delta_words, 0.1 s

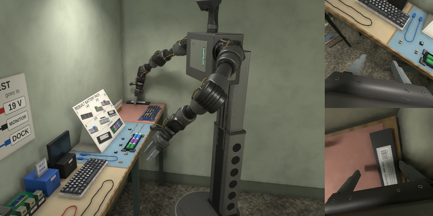R -230 668 2230, -20 98 3, 17 0 99, 110. L -69 624 1138, -63 77 -13, -21 0 98, 73. Base. Camera 703, 0 31 95, 100 0 0

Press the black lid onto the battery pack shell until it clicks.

R left 1 down 16 away 2 tipaway 0 L left 1 B500500500
